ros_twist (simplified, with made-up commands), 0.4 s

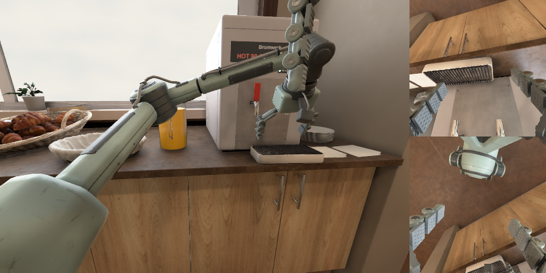R 332 30 256, 0 0 -100, 0 100 0, 116. L 650 180 129, 47 27 -84, -65 75 -13, 116. Camera 140 59 254, 75 61 -26, 63 -77 0

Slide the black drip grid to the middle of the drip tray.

right_twist: {linear: {x: 0.000, y: 0.000, z: 0.000}, angular: {x: 0.00, y: 0.00, z: 0.00}}
right_gripper: {position: 0.116}
left_twist: {linear: {x: -0.009, y: -0.003, z: 0.005}, angular: {x: 0.00, y: 0.00, z: 0.00}}
left_gripper: {position: 0.116}
